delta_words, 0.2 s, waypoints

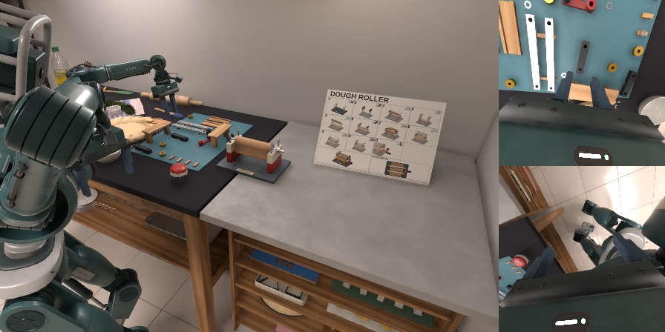R -345 440 653, 0 100 -1, -55 -1 -83, 110. L -345 535 1334, 17 98 -12, -56 0 -83, 34. Base. Camera 1573, 0 52 85, 100 0 0

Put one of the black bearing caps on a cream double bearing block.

R left 1 tipaway 0 L down 41 away 1 tipaway 0 B500500500
